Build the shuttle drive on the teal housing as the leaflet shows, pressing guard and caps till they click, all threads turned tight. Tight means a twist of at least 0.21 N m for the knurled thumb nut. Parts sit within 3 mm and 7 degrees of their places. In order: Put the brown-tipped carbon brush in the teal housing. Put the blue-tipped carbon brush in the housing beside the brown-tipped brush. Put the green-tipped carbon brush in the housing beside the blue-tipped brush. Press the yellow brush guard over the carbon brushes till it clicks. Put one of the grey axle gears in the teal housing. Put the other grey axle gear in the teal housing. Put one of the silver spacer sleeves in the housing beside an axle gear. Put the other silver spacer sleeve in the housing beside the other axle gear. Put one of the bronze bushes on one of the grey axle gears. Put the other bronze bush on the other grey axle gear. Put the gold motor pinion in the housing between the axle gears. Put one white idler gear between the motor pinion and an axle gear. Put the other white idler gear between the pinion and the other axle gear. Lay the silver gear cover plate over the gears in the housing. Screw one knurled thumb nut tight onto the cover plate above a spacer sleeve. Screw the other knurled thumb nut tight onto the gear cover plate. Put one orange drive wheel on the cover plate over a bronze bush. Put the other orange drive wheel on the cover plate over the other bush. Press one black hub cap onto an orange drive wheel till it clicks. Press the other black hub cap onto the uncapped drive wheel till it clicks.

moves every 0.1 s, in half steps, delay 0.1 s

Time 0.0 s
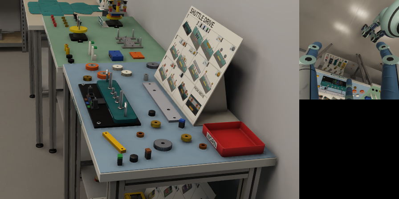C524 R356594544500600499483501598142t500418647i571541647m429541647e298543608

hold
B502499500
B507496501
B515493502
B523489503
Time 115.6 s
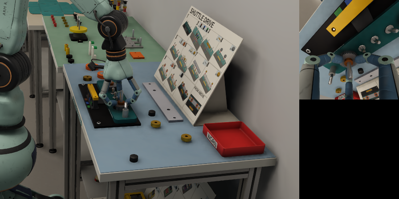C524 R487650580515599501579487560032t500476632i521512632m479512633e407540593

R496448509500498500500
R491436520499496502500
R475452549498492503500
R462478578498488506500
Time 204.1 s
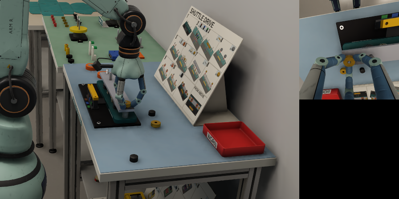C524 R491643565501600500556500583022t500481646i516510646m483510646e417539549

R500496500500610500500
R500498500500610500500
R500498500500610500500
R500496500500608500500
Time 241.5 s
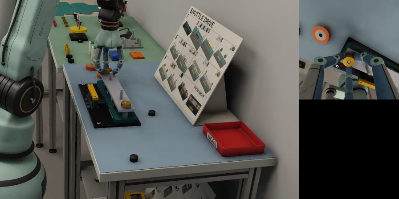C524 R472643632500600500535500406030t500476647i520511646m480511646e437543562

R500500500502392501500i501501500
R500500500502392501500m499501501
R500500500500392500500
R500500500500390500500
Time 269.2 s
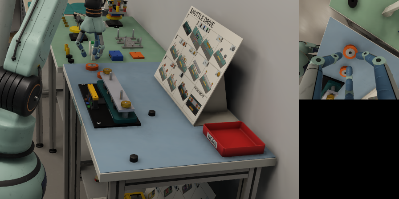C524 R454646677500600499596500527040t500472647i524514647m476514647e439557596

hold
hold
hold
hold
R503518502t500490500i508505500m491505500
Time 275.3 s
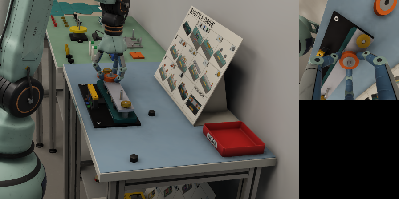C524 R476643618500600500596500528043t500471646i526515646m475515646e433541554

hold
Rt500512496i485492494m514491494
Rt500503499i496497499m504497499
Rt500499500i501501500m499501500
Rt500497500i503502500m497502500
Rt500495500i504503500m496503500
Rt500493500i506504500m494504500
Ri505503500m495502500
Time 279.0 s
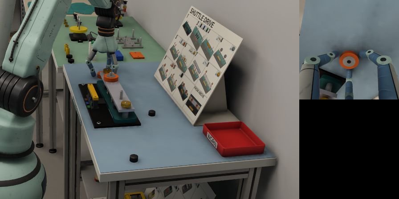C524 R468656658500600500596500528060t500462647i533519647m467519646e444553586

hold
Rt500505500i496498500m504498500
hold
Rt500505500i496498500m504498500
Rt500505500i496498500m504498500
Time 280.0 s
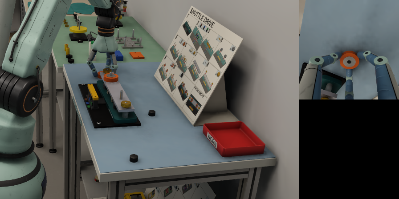C524 R467656658500600500596500528046t500470647i527516647m472516647e444553586

Rt500517493i479488490m521487490
R500498500i480488491
R500484500
R501466498
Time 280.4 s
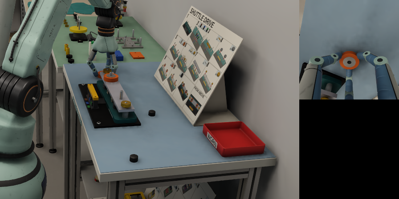C524 R467656658500600500596500528043t500471646i525515646m473515646e444553586

R502440494
R504418483
R509414463
R517422441
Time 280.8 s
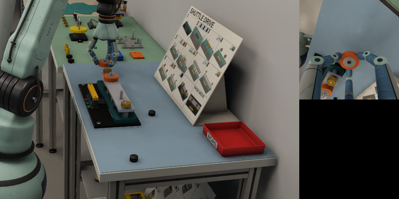C524 R468641655500600500596500528043t500471646i525515646m473515646e442549580

R521444422
R523468408
R526486401
R526494396
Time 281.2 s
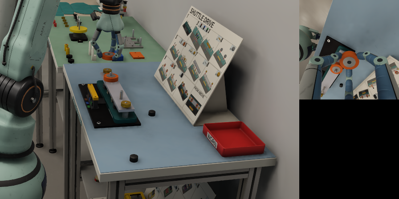C524 R473631637500600500596500528043t500471646i525515646m473515646e437544564

R525498395i482488492m521489491
R525500398
R528500398500500500500
R526500396
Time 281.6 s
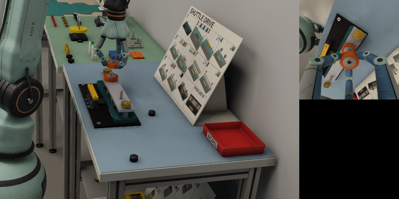C524 R479630614500600501596500528043t500471646i526515646m474516646e430540550

R525500398
R526500396
R527500399
R526502408
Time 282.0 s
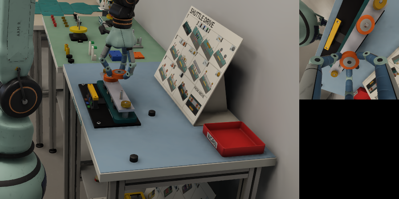C524 R484630592500600501596500528043t500471646i526515646m474516646e420539543

R518510437
R510516465
R505514486
R501506496
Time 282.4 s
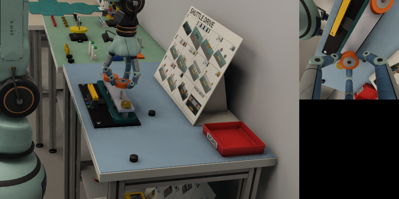C524 R488633580500600500596500528043t500471646i526515646m474516646e415539545

hold
hold
hold
R500504500497500500500
R496510499
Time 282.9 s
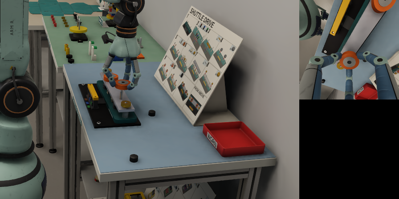C524 R488633579500600500596500528043t500471646i526515646m474516646e415539545

R496512499497500500500
R498512499
R500514500
R500514500
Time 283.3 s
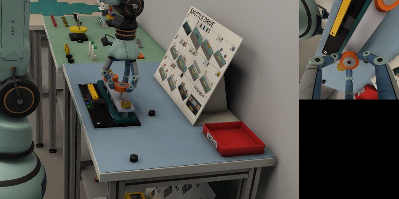C524 R487636579500600498596501528043t500471646i526515646m474516646e417539545

hold
hold
hold
R500520500
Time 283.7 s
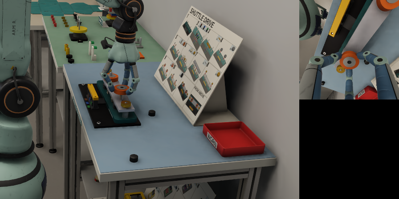C524 R487637579500600498596501528043t500471646i526515646m474516646e417539545

R500540500
R501532498
R501512498
R500502500
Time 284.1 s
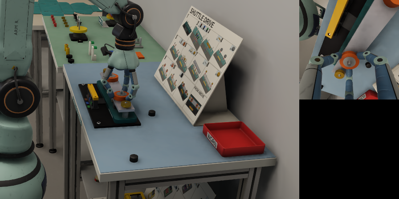C524 R487643579499600498596501528043t500471646i526515646m474516646e420539546

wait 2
Rt500512495i485491494m515491494
Rt500504499i495497499m505497499
Rt500499500i501500500m499501500
Rt500497500i503502500m497502500
Rt500495500i504502500m496503500
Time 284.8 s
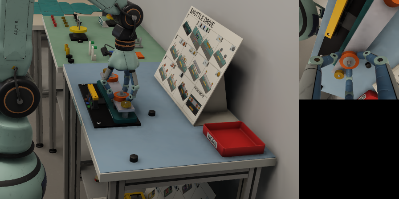C524 R487643579500600498596501528048t500469646i528515646m472517646e420539546

Rt500493500i506504500m494503500
Ri504503500m496502500
Rt500497500
R500498500i502502500
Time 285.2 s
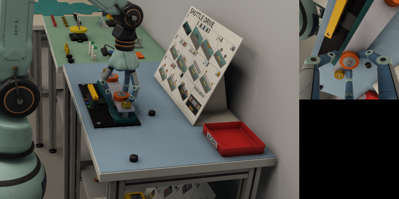C524 R487643579500600498596501528059t500462646i532518646m467519646e420539546

R500490500i502501501
R500476500i501500500
R507458500
R514448500502500501500i499499500
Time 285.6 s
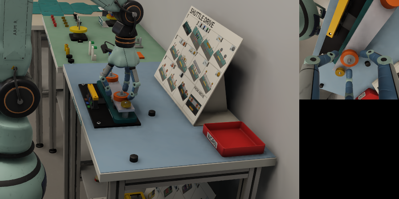C524 R488638579500600498596501528060t500462646i534519646m467519646e418539545

R512466501i499500500
hold
hold
hold
R540500506t500506500i495497500m504497500
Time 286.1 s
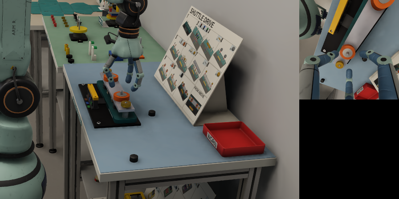C524 R489633579499600499596501528060t500462646i533519646m467519646e417539545

R581502510t500512500i490494500m510494500
R596516514501500498500t500512500i490494500
R585530511t500501500i497498500m504498500
R560550505501500498500t500505498i494496498m506496498
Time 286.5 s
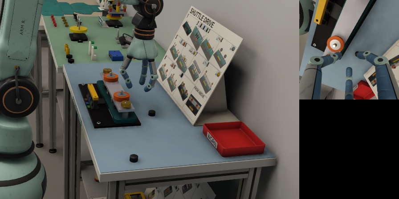C524 R505636582499600499596501528039t500473646i524514646m475514646e433541553

R537566504t500503500i497498500m503498500
R516556502501500498500t500506499i493496498m506496498
R504538501t500510497i488493495m512493495
R500520500t500501500i498499500m502499500
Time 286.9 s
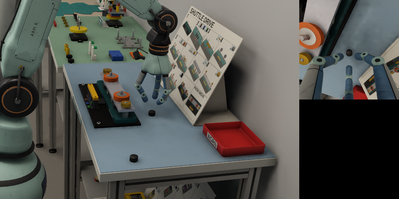C524 R512647582499600500596501528029t500477646i519511645m480511645e442544556

Rt500505499i493496498m507496498
Rt500495503i506504504m494504504
Rt500496502
hold
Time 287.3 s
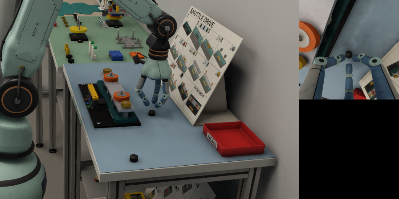C524 R512649583499600500596501528022t500479646i516509645m484509645e442544556

Ri503502501
hold
hold
R498518499
R498534499
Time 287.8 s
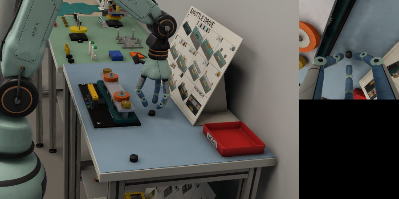C524 R512649583500600500596500528031t500476647i520512647m480512647e442544556

R500536500
R500528500
R498516499
hold
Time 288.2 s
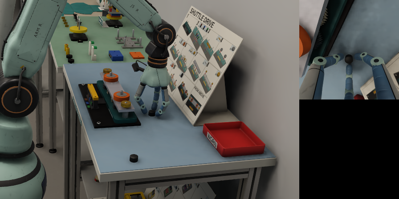C524 R512656582499600500596501528031t500476647i520512647m480512647e445545557

hold
Rt500506500i495497500m504497500
hold
Rt500506500i495497500m505497500
